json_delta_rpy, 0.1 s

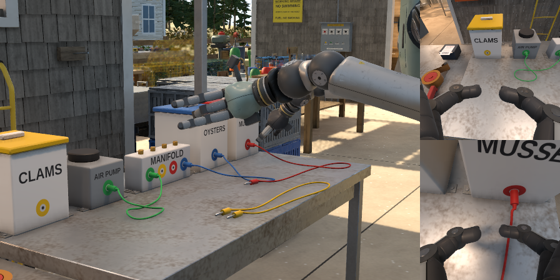R 580 -591 884, 62 -25 -74, -22 -97 14, 22, tips 0 -20 129, 23 103 129, 0 19 131, -23 103 129. L 575 386 1101, 90 -20 -38, -27 -95 -14, 22, tips 0 21 129, 23 -99 132, 0 -19 131, -23 -100 131. Base. Camera 261 1672 1286, 22 -96 -17, -98 -22 0

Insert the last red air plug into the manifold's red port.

{"right": {"position": {"x": -4.0, "y": 24.6, "z": 2.4}, "rotation": {"roll": 0.1, "pitch": -0.1, "yaw": 5.7}}}
